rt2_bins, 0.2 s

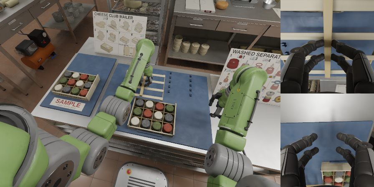R 481 -301 128, 0 0 -100, -100 0 0, 41, tips 19 -29 146, 18 29 147, -18 29 147, -18 -29 147. L 599 97 107, 1 0 -100, 0 100 0, 10, tips 18 14 146, 18 -12 146, -18 -12 146, -18 15 146. Base. Head 12 56. Camera 105 14 732, 54 12 -83, 21 -98 0

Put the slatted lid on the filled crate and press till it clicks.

0 128 128 128 128 128 128 171 128 128 128 128 128 128 128 128 128 128 128 128 89 109 131 127 126 128 255 128 128 128 128 128 128 128 128 128 128 128 128 128 128 128 128 128
